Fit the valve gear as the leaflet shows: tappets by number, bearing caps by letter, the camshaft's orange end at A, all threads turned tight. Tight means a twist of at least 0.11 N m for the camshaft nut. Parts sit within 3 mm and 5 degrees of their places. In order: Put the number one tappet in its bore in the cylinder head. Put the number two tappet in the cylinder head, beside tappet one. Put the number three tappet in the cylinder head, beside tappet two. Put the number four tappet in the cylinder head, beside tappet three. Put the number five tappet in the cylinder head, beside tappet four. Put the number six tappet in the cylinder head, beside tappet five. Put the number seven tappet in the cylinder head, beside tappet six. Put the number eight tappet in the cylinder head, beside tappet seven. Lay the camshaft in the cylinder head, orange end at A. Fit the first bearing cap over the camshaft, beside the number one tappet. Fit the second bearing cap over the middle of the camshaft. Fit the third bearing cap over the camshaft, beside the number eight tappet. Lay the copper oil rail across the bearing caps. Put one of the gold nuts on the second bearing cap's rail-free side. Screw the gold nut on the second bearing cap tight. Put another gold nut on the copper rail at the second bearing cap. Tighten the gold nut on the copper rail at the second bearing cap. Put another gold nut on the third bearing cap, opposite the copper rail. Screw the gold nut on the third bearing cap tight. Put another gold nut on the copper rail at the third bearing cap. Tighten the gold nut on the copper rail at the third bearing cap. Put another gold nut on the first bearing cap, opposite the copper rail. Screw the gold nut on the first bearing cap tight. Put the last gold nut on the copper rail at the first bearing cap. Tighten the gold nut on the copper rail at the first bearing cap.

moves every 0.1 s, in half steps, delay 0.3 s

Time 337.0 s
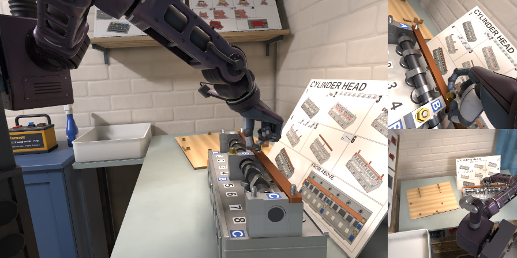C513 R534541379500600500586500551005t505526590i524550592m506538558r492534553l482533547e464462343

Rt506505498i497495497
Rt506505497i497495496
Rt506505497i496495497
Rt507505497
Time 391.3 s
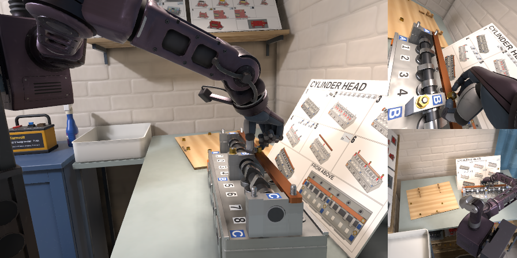C513 R534543379500600501568499574010t515523590i515556592m506537562r492534556l483533550e462473340

hold
Ri501495500
Ri501494500
Ri500500499
Rt500500499i500496498
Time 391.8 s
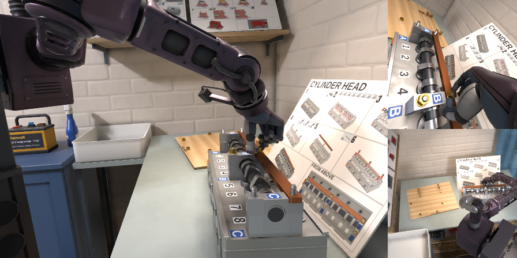C513 R534543379500600501568499574006t515526590i515553592m506537562r492534556l483533550e462473340

Rt501509494i502488492m500500498r500500498l500500499
Rt502517489i504480486m500500497l500500498
R498500501500504500500t503519488i505478484r500500497
R498498501500516500500t503521487i505477483m500500497l500500498
R497498500497526500500m500500497r500500498l500500498
R497500500497528500500r500500498
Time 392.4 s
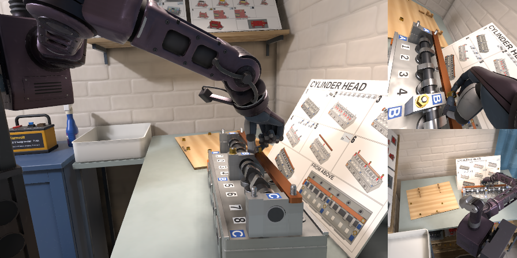C513 R534543379500600501568499574003t515528589i515551592m506537560r492534554l482533549e462473340

R497500500500528500500m500500497r500500498l501500498
R497500500500530500500
R499500498500530500500m500500498r500500498l500501498
R499500498500530500500m500500498r499500498l500500498
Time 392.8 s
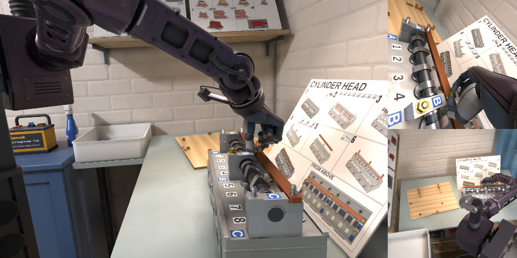C513 R534543379500600500578500563002t514529590i516550592m506537557r492534552l482533547e462468341

R497500500500526500500
R497500500498518501500m500501498r500501498l500501499
R498500501500498500500e502506499
hold
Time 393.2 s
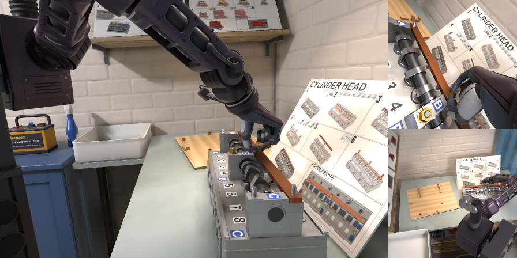C513 R534543379500600500589500546002t514529590i516550592m506537554r492534549l482534544e465459345

hold
Rt505521486r499501499l500501499
hold
hold
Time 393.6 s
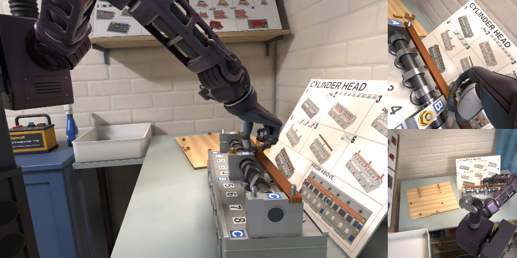C513 R534543379500600501590499543003t514529590i516550592m506538552r492535548l482535543e466457346

R497500500500508500500
R497502500500514500500e505494506
R497502500498518501500
R497502500498518501500
R497502500500518500500
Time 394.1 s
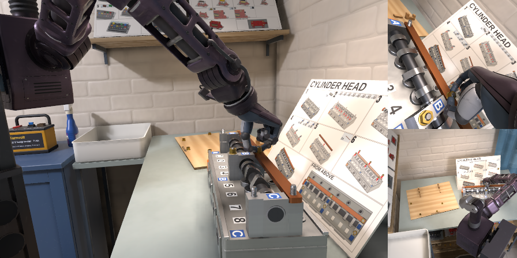C513 R534543379501600501591499542003t514529590i516550592m506538552r491536547l482536542e466457346

R497502500500518500500
R499502498500514500500
hold
hold
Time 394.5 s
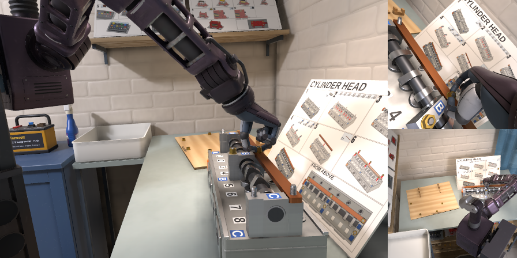C513 R534543379501600500595499531003t513529590i516551592m506538552r491536547l482536542e465459345

R498500501500500500500
hold
hold
hold
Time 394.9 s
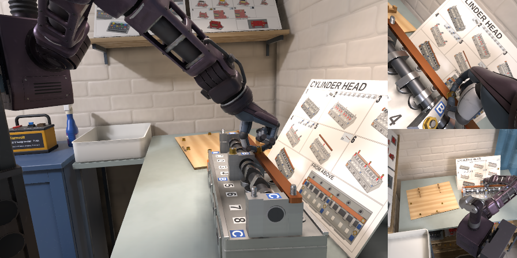C513 R534543379501600501597499526003t513529590i516551593m506538552r491536547l482536542e464460344

R498500501500500500500
hold
hold
hold
hold
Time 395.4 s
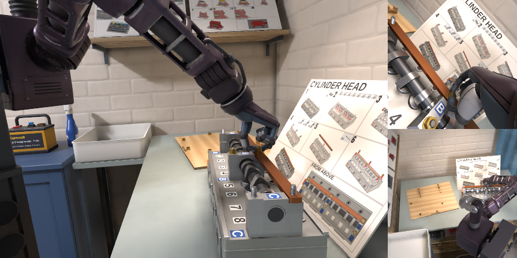C513 R534543379501600501596499526003t513529590i516551593m506538552r491536547l482536542e464460344

Rt504512494i502487492
Rt499500500i500499500
Rt500498500i500502500
R498500501t500496500i501504500
Rt501493501i500507500m500499502r500500501l500499501
Rt501495500i499506499m500499506r501497503l501498503
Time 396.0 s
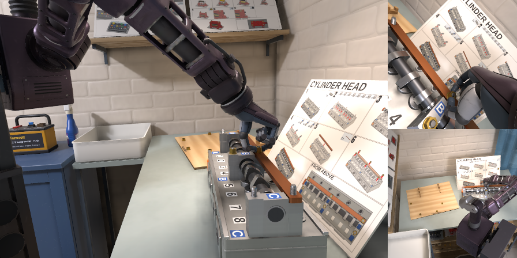C513 R534543379501600501596499527004t513528590i515551593m506538552r491536547l482536542e464460344

Rt501498500i499503499m500498506r500499505l500499503
Ri499500499m500499506l500499505
Rm500500504r500500502l500499504
Ri500499500m499501503r500500502l500500502
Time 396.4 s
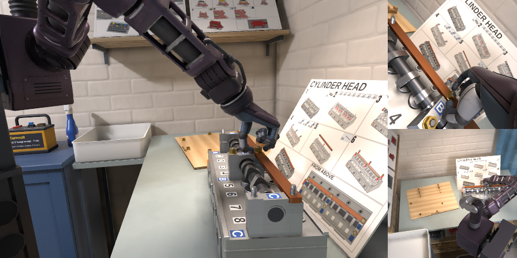C513 R534543379501600501597499526012t514522591i515557592m506537556r492534549l482534544e464460344

Rl500500501
Rr500500502l500500501
Rm500500501
R498496504t500498500i499501500r500500502
R498484504498500501500l501500501
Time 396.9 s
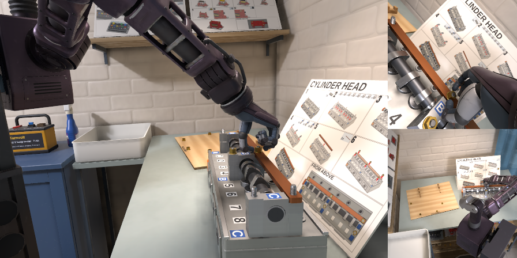C513 R534543379501600501597499526011t514523590i515557592m505537562r492534553l481533549e464460344

R494472508498498501500i500501500
R480474532500488500500
R463484562500478500500
R449494583500470500500
R441498595500466500500
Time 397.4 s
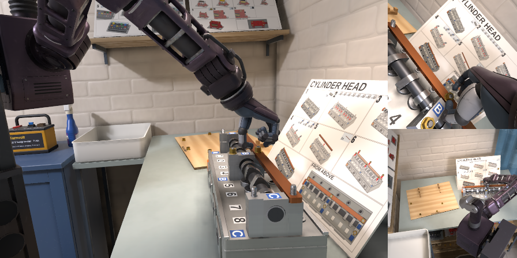C513 R534540379500600500596500526013t514521590i514558592m505536562r492534555l482533550e463458344

R439500599500464500500
R440500601500462500500
R441502602500462500500
R441504602501464502500
